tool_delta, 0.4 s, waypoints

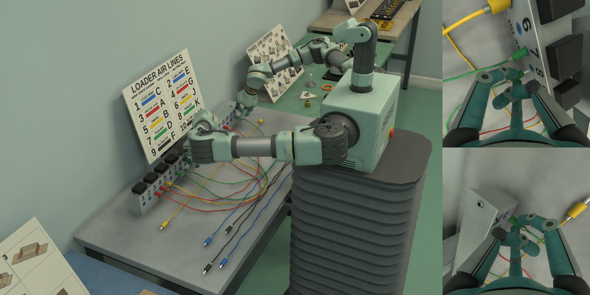R 25 1109 1982, -34 92 19, 80 39 -46, 19, tips 0 28 101, 12 5 144, -11 4 144. L -185 1107 1586, -35 93 12, -87 -37 32, 19, tips 0 -29 100, 9 -1 142, -14 -6 145. Base. Camera 1160, -3 54 84, 100 5 0

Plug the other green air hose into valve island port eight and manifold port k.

R500499500500500500485t500500500i484497492m515498492 L501499499500500500485t500500500i486502492m511503495 B500500500
